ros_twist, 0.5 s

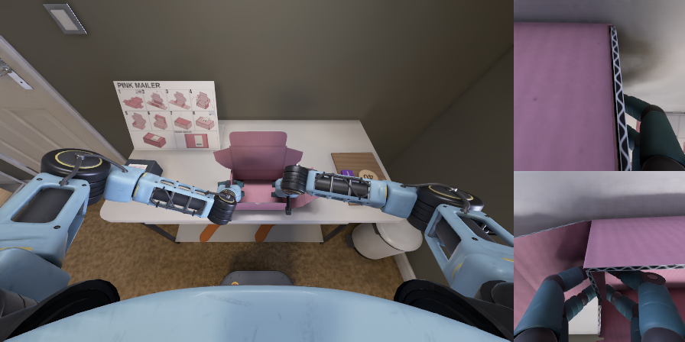R 445 -106 32, 34 -1 -94, 4 100 0, 2, tips 17 -6 128, 19 12 129, -19 9 128, -19 -9 128. L 467 97 33, 71 0 -70, -1 100 0, 7, tips 18 14 129, 19 -9 128, -19 -9 129, -19 13 129. Base. Head 0 55. Camera 124 -1 636, 57 0 -82, 0 -100 0

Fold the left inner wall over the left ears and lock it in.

right_twist: {linear: {x: -0.001, y: -0.004, z: 0.017}, angular: {x: 0.00, y: 0.00, z: 0.00}}
right_gripper: {position: 0.033}
right_thumb: {thumb_x: 0.003, thumb_y: -0.037, thumb_z: 0.004}
right_index: {index_x: 0.000, index_y: 0.025, index_z: 0.004}
right_middle: {middle_x: 0.000, middle_y: 0.031, middle_z: 0.004}
right_ring: {ring_x: 0.000, ring_y: -0.031, ring_z: 0.004}
left_twist: {linear: {x: 0.000, y: 0.000, z: 0.000}, angular: {x: 0.00, y: 0.00, z: 0.00}}
left_gripper: {position: 0.004}
left_thumb: {thumb_x: 0.000, thumb_y: 0.000, thumb_z: 0.000}
left_index: {index_x: 0.000, index_y: 0.000, index_z: 0.000}
left_middle: {middle_x: 0.000, middle_y: 0.000, middle_z: 0.000}
left_ring: {ring_x: 0.000, ring_y: 0.000, ring_z: 0.000}
cmd_vel: {linear: {x: 0.000, y: 0.000}, angular: {z: 0.000}}
head: {pan: 0.00, tilt: 0.00}
